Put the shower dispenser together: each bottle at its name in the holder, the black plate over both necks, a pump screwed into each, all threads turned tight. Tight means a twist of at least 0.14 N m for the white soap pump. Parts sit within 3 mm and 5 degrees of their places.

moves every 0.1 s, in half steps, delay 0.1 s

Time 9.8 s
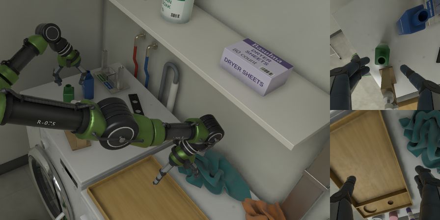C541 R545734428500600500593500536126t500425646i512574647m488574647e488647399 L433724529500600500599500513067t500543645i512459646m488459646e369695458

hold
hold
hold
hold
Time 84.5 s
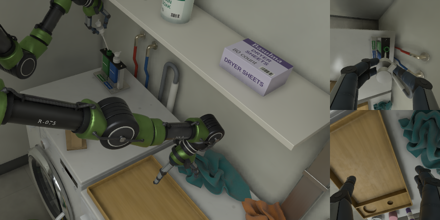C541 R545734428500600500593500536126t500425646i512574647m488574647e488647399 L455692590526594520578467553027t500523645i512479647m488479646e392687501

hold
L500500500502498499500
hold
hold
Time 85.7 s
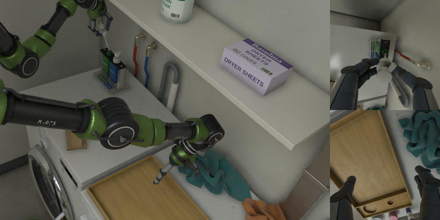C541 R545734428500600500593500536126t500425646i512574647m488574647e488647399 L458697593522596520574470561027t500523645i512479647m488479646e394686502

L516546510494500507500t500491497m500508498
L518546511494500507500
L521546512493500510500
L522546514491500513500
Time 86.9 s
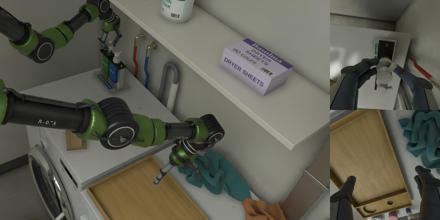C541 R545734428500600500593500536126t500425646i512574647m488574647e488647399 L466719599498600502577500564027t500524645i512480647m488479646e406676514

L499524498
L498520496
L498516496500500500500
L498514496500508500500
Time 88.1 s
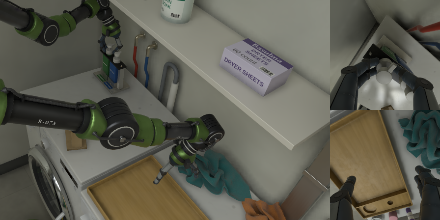C541 R545734428500600500593500536126t500425646i512574647m488574647e488647399 L466725599498600505591504459028t500524645i512479647m488479646e408665527

L499498498497470497500t500502500i500498500m500498500
L502496499497410497500t500503500i500497500m500497500
L501496497498372496500t500504500i500496500m500496500
L501494497498360495500
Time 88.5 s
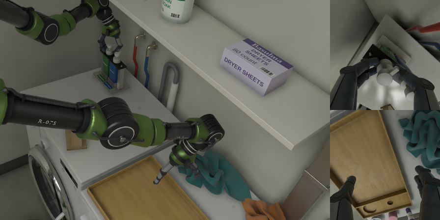C541 R545734428500600500593500536126t500425646i512574647m488574647e488647399 L466726600498600503597502477033t500527645i512477647m488477646e408664528

L500494496498356496500t500500499i500497500m500497500
L499494498498364496500t500497501i500506500m500504501
L502496499500402496500
L502498499501456497500t500497501
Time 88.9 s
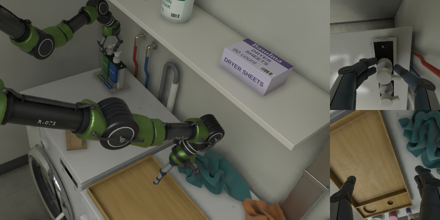C541 R545734428500600500593500536126t500425646i512574647m488574647e488647399 L466725600499600499583501555034t500527645i512476647m488476647e406674517

L499498498502530499500t500496500m500506499
L498500496501588502500t500495500i500501499m500502499
L498498496500626500500t500499500i500503499m500502499
L501498497502640499500t500496499i500506498m500504499
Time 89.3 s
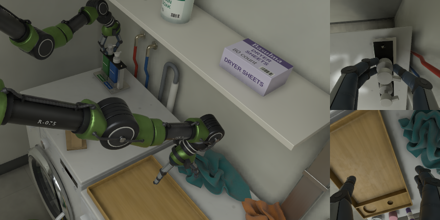C541 R545734428500600500593500536126t500425646i512574647m488574647e488647399 L466725600499600500592501540029t500524646i512479647m488478647e406674517

L501498497501642497500t500493497i500509497m500508498
L500498496499636498500i500508498m500507498
L500496496499596498500t500498500i500502500m500501500
L500494496497544499500t500502501i500498500m500498500
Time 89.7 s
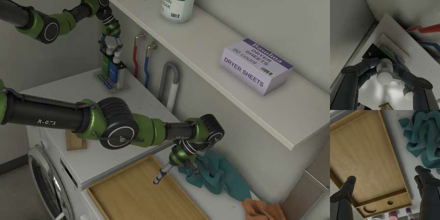C541 R545734428500600500593500536126t500425646i512574647m488574647e488647399 L466726600499600501592501461027t500523645i512480647m488479647e408663528

L498496496499470498500t500503501i500497500m500497500
L499496498499414498500t500504500i500496500m500496500
L497498497499376498500t500505500i500495500m500495500
L498496496500364500500i500494500m500495500
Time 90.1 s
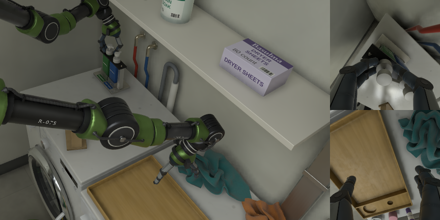C541 R545734428500600500593500536126t500425646i512574647m488574647e488647399 L466726600500600500598500479034t500527646i512476647m488475647e408663529

L498496496500360500500
L501496497502366499500t500495500i500506500m500505500
L501496497504404498500i500506500m500505500
L501498497504456498500m500505500
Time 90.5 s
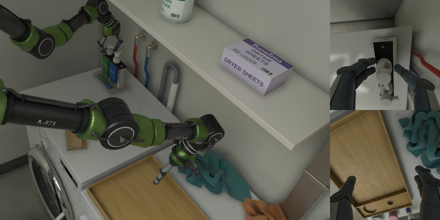C541 R545734428500600500593500536126t500425646i512574647m488574647e488647399 L466725600500600499583501556036t500528646i512475647m488474647e406674518

L498498496502530499500t500495500i500506500m500506500
L498500495501588502500t500495500i500503500m500506500
L498498496500626500500t500499500i500501500m500506500
L499498498500640500500t500496499i500504499m500502499
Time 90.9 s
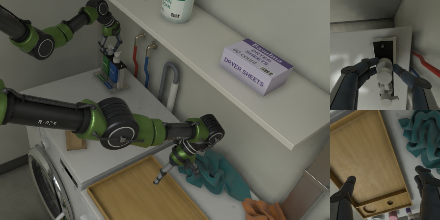C541 R545734428500600500593500536126t500425646i512574647m488574647e488647399 L466725599499600500592501540028t500523646i512478647m488478647e406674517

L501498497499644498500t500492497i500508497m500505497
L501498497499636498500t500488496i500510497m500508497
L500496496498596496500i500509497
Li500509497
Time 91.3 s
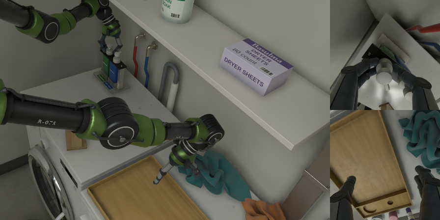C541 R545734428500600500593500536126t500425646i512574647m488574647e488647399 L466726600499600501592501461026t500522645i512479647m488479646e408663529

L498496495499518498500m500509498
hold
hold
hold
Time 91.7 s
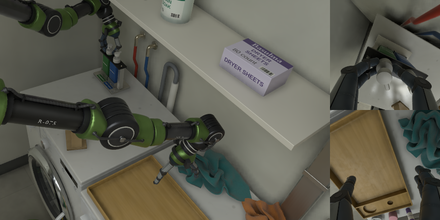C541 R545734428500600500593500536126t500425646i512574647m488574647e488647399 L466726600500600500586500449026t500522645i512479647m488479647e410658532

hold
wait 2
L499494494
hold
hold
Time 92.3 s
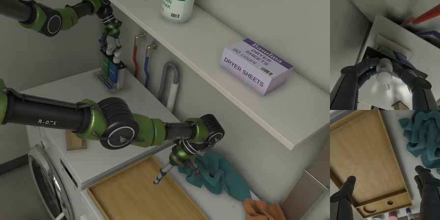C541 R545734428500600500593500536126t500425646i512574647m488574647e488647399 L466726599500600500586500449026t500522645i512479647m488479647e410658532

hold
Lt500492498i500507498m500506498
L498496496500490500500t500497499i500502499m500502499
L497496497500452500500t500501500i500499500m500499500
L495496498500408500500t500502500i500498500m500498500
L497496497500376500500t500503500i500497500m500497500
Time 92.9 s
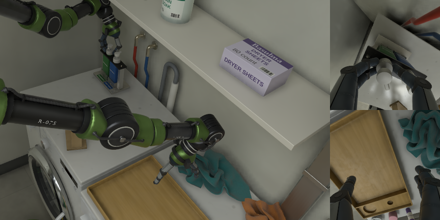C541 R545734428500600500593500536126t500425646i512574647m488574647e488647399 L466725599500600500589500455028t500523645i512479647m488478647e409660531

L497496497500362500500t500504500i500496500m500496500
L499496498502360499500t500506500i500494500m500495500
L501498497502366499500t500496500i500505500m500505500
L502498499504406498500t500495500i500506500m500505500
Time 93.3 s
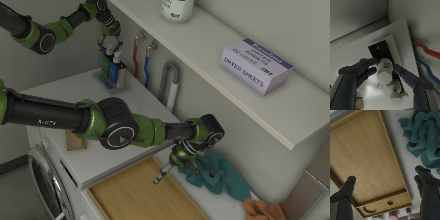C541 R545734428500600500593500536126t500425646i512574647m488574647e488647399 L466725600499600499595501530037t500528646i512475647m488474647e406672520

L502498499502456499500t500495500i500506500
L499498498502530499500t500495500i500506500m500506500
L498500495500588500500t500497499i500503499m500502499
L498498495500626500500t500493498i500506498m500505498
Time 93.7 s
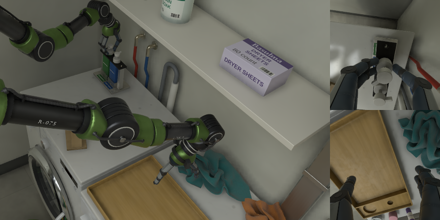C541 R545734428500600500593500536126t500425646i512574647m488574647e488647399 L466725600500600499579501561029t500524646i512479647m488478647e406675516

L498498496500638500500t500490496i500508497m500507497
L501498497499642498500t500489496i500509497m500508497
L500496496498634496500t500492498i500507498m500506499
L500496496498596496500t500498500i500502500m500502500
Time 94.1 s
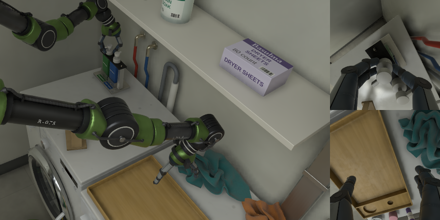C541 R545734428500600500593500536126t500425646i512574647m488574647e488647399 L466726600498600500599502489026t500522645i512480647m488479646e407667525

L499496494499542498500t500502500i500499500m500499500
L498496496500470500500t500503500i500498500m500498500
L498496496500412500500t500504500i500496500m500496500
L497498497500376500500t500504500i500495500m500495500
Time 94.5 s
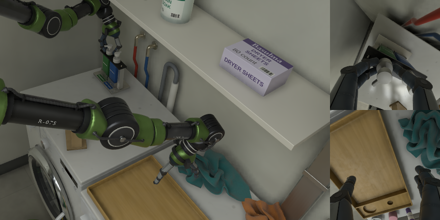C541 R545734428500600500593500536126t500425646i512574647m488574647e488647399 L466726600500600500590500456030t500525645i512478647m488478647e409660531

L498496496500362500500t500504500i500493500m500495500
L499496498502360499500i500495500
L501496497502366499500t500496500i500506499m500505500
L502496499504406498500i500506499m500505500
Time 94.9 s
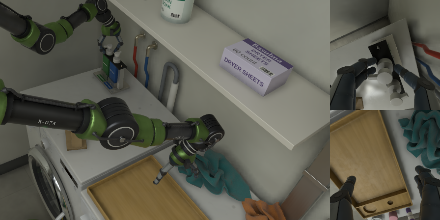C541 R545734428500600500593500536126t500425646i512574647m488574647e488647399 L466725599499600499595502530040t500529645i512472647m488473647e406672520

L502496499504456498500m500505500
L499498498502530499500t500495500i500505500m500505500
L498500495500588500500t500495500m500505500
L497498497500626500500t500501500i500499500m500502500
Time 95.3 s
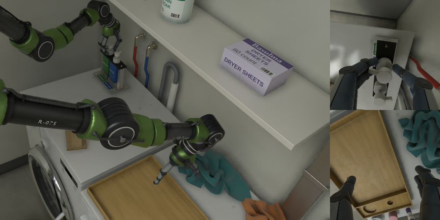C541 R545734428500600500593500536126t500425646i512574647m488574647e488647399 L466725600500600499579500561030t500524645i512478646m488478647e406675516

L499498498502640499500t500497499i500503499m500502499
L499498498501642497500t500492497i500506498m500505498
L500498496499636498500
L502496495498596496500t500498500i500501500m500501500
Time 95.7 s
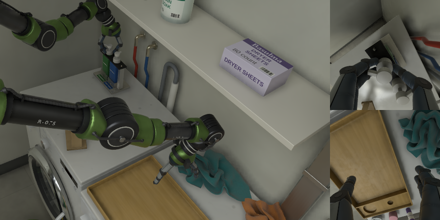C541 R545734428500600500593500536126t500425646i512574647m488574647e488647399 L466726600499600501599501489028t500523645i512478646m488479646e407667525

L500494496497544499500t500503501i500498501m500499501
L498496496499470498500t500504501i500497501m500497501
L497496499500414500500t500505500i500496500m500496500
L498498496500376500500t500505500i500495500m500495500
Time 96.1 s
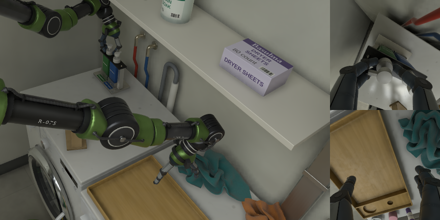C541 R545734428500600500593500536126t500425646i512574647m488574647e488647399 L466726600500600500590500455031t500525646i512477647m488478647e409660531

L498496496500362500500i500495500m500494500
L498496496502358499500i500497500m500496500
L501496497502366499500t500495500i500506500m500506500
L501496497504406498500i500506500m500506500
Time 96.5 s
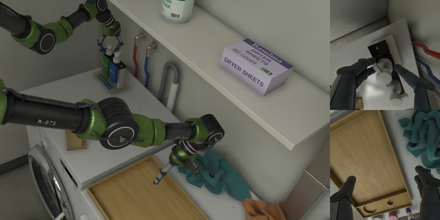C541 R545734428500600500593500536126t500425646i512574647m488574647e488647399 L466726600499600499595501530041t500530646i512472647m488472647e406672520

L501496497504458498500t500494500i500506500
L499498498502530499500t500494500i500506500m500506500
L498500496501588502500t500494500i500506500m500506500
L498498496500626500500t500498499i500502499m500502499
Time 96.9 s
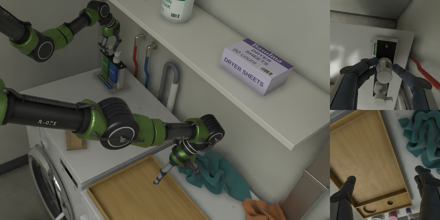C541 R545734428500600500593500536126t500425646i512574647m488574647e488647399 L466726600500600500579500561029t500524646i512478647m488478647e406675516

L498498496500640500500t500495498i500505498m500504498
L499498498499642498500t500491496i500508497m500507497
L501498497498636496500t500491497i500507498m500506498
L500496496498596496500t500498500i500502500m500502500
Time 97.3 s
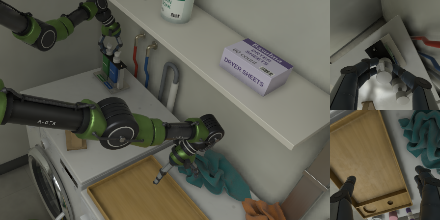C541 R545734428500600500593500536126t500425646i512574647m488574647e488647399 L466726599498600500599502489027t500523645i512479647m488479647e407667525

L499496494498544496500t500502501i500499501m500499501
L498496495500470500500t500503501i500497501m500497501
L498496496500414500500t500504500i500496500m500496500
L498498496500376500500t500505500i500495500m500495500
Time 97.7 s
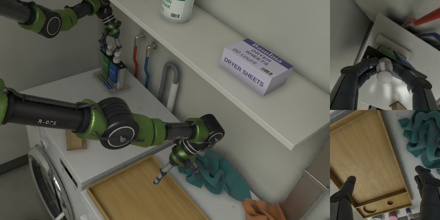C541 R545734428500600500593500536126t500425646i512574647m488574647e488647399 L466726600500600500590500455030t500524646i512478648m488478647e409660531

L498496496500362500500t500506499i500494499m500494499
L499496498502358499500t500503499i500496499
L501496497502366499500t500494499i500507499m500506499
L502498499504406498500t500495500i500506500m500505500
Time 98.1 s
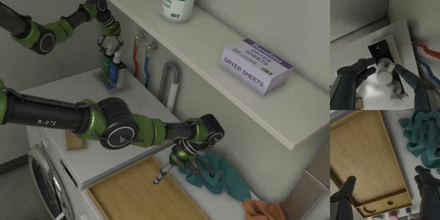C541 R545734428500600500593500536126t500425646i512574647m488574647e488647399 L466726599499600499595501530041t500530645i512472647m488472647e406672520

L501498497504458498500m500505500
L499498498502530499500t500496500i500505500m500505500
L498500495500588500500t500496500i500506500m500505500
L497498497500626500500t500498500i500501499m500505500
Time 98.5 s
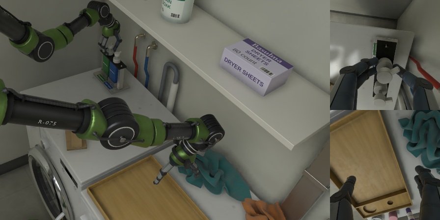C541 R545734428500600500593500536126t500425646i512574647m488574647e488647399 L466726599500600500579500561030t500525645i512478647m488477647e406675516

L499498498500640500500i500503499m500501500
L501498497499642498500t500494498i500506498m500503499
L500496496499634498500t500490496i500509497m500506497
L500496496498596496500t500489496i500509497m500507497
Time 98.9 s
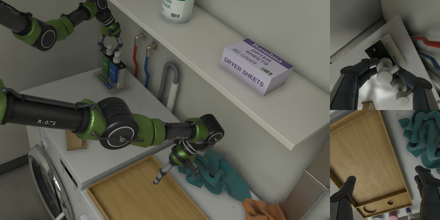C541 R545734428500600500593500536126t500425646i512574647m488574647e488647399 L466726600499600500599501489028t500524645i512479647m488479647e407667525

Lm500508498
L498494495499518498500i500509497m500508498
hold
hold
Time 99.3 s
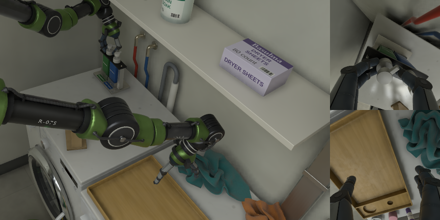C541 R545734428500600500593500536126t500425646i512574647m488574647e488647399 L466726599500600500586500449026t500523645i512480646m488480646e410659532

hold
Lt500493498i500507498m500506498
L499496498500492500500t500498500i500502500m500502500
L499496498500454500500t500501500i500499500m500499500
L499496498500410500500t500502500i500498500m500498500
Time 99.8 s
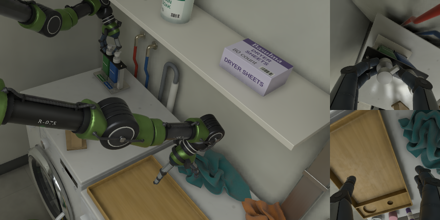C541 R545734428500600500593500536126t500425646i512574647m488574647e488647399 L466726599500600500586500450027t500523645i512479647m488480646e410659532

L500496496500376500500t500503500i500497500m500497500
L500496496500362500500t500504500i500495500m500496500
L500498496500360500500t500505500i500494500m500494500
L501498497502368499500t500496500i500505500m500504500
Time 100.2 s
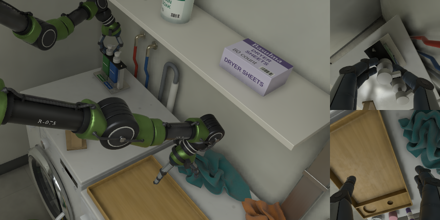C541 R545734428500600500593500536126t500425646i512574647m488574647e488647399 L466726600499600499600501509033t500527645i512476647m488476647e406670523

L500498500504406498500t500496500i500505500m500505500
L500498500504458498500m500505500
L499498498503530501500t500496501m500505500
L498498495501588502500t500496501i500501500m500501500
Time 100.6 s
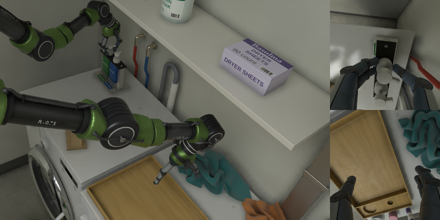C541 R545734428500600500593500536126t500425646i512574647m488574647e488647399 L466726600500600499577500564030t500525645i512478647m488477647e406675516

L498498496500624500500t500499500i500502500
L499498498499638498500t500496498i500506498m500503499
L501498497498640496500t500492496i500509497m500508497
L500496496498634496500t500493498i500508498m500507498
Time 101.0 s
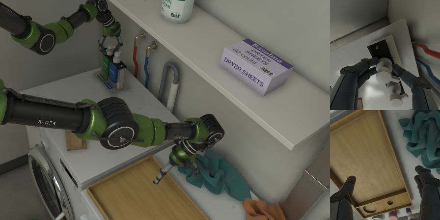C541 R545734428500600500593500536126t500425646i512574647m488574647e488647399 L466726599498600500600502510028t500523646i512478647m488478647e406670522

L499496494498594496500t500498500i500502500m500501500
L499494494499542498500t500502501i500498501m500498501
L498496496500472500500t500503501i500496501m500496501
L498496496498414501500t500504500i500495500m500495500
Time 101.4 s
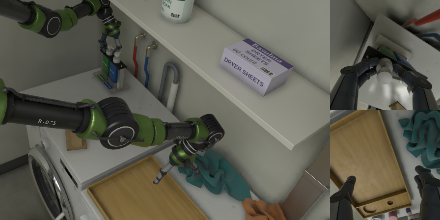C541 R545734428500600500593500536126t500425646i512574647m488574647e488647399 L466726599500600500588500452028t500524646i512478647m488478647e410659532

L498498496500378500500t500505500i500495500m500495500
L498496496500364500500t500505500i500495500m500495500
L498496496502360499500t500503500i500497500m500497500
L501496497502368499500t500494499i500507499m500506499
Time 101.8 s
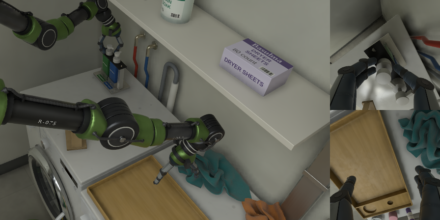C541 R545734428500600500593500536126t500425646i512574647m488574647e488647399 L466726600499600499600501509039t500529646i512473647m488473647e406670523

L501498497504406498500t500494499i500507499m500506499
L502498499504458498500t500494500
L499498498503530501500t500495500i500506500m500505500
L498500496501588502500i500501500
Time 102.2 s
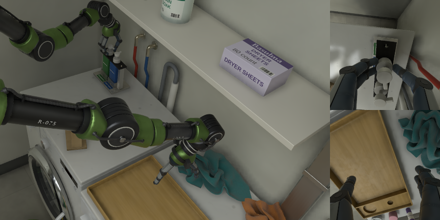C541 R545734428500600500593500536126t500425646i512574647m488574647e488647399 L466726600500600499577500564030t500524645i512477647m488477646e406675516

L498498496500624500500t500498499i500502499m500501500
L498498496499638498500t500495498i500505498m500503499
L498498496499642498500t500491497i500509497m500506498
L500496496498634496500t500492498i500507498
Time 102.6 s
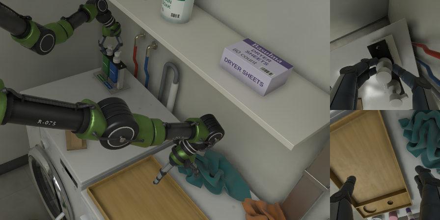C541 R545734428500600500593500536126t500425646i512574647m488574647e488647399 L466726599499600500600501510028t500523645i512478647m488478647e406670522

L500496496498594496500t500498500i500502500m500501500
L500496496497542497500t500502500i500498500m500499500
L498496496498470501500t500503500i500497500m500497500
L498496496500414500500t500504500i500496500m500496500
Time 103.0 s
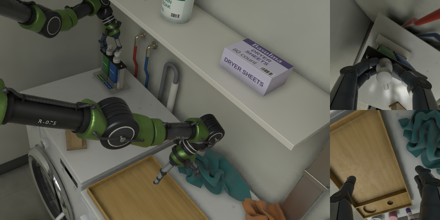C541 R545734428500600500593500536126t500425646i512574647m488574647e488647399 L466726599500600500587500452028t500523645i512478647m488478646e410659532

L498498496500378500500t500505500i500495500m500495500
L498496496502364499500i500495500m500495500
L498496496502360499500t500503500
L501496497502368499500t500496500i500505500m500505500
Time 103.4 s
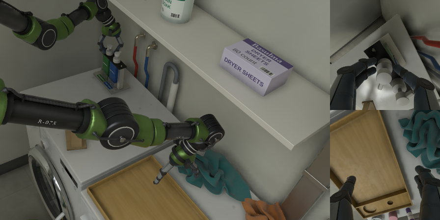C541 R545734428500600500593500536126t500425646i512574647m488574647e488647399 L466726600499600499600501509038t500528645i512473647m488473647e406669523

L502496499502406499500i500505500m500505500
L502496499502458499500i500505500
L499498498503530501500t500496500i500505500m500505500
L498500495501588502500t500496500i500505500m500505500
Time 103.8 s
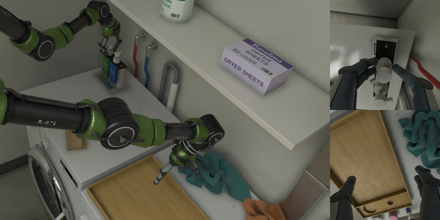C541 R545734428500600500593500536126t500425646i512574647m488574647e488647399 L466726600500600499577501564032t500525645i512476647m488476647e406675516

L498498496500624500500t500496500i500500499m500505500
L498498496499638498500t500498499i500502499m500501499
L499498498498642496500t500494498i500505498m500503498
L500498496498634496500m500504499
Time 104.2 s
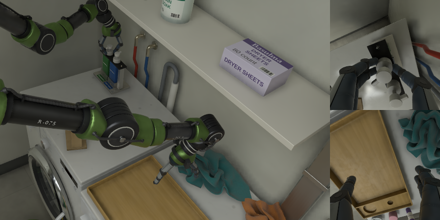C541 R545734428500600500593500536126t500425646i512574647m488574647e488647399 L466726599498600499600502510028t500523646i512477646m488479647e406670522

L500496496498594496500t500498500i500502500m500502500
L499496494499542498500t500502501i500498501m500499501
L498496496499472498500t500503500i500497500m500498500
L498496496500414500500t500504500i500496500m500497500
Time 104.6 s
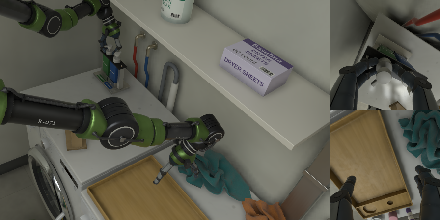C541 R545734428500600500593500536126t500425646i512574647m488574647e488647399 L466726599500600500588500452029t500523645i512477647m488478647e410658532

L498498496500378500500t500505500i500495500m500496500
L498496496500364500500t500505500m500494500
L498496496502360499500m500496500
L501496497502368499500t500495500i500505500m500505500
